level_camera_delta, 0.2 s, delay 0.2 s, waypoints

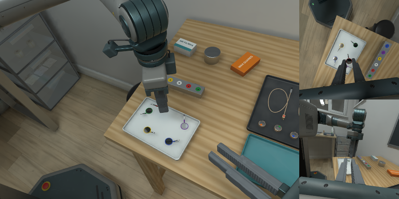R 72 422 157, -64 16 75, 76 0 64, 14. L -38 484 330, 3 100 -4, -3 4 100, 21. Camera 572, -12 81 58, 99 15 0

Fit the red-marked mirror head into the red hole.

R498501500505500504500 L496459492487433498498
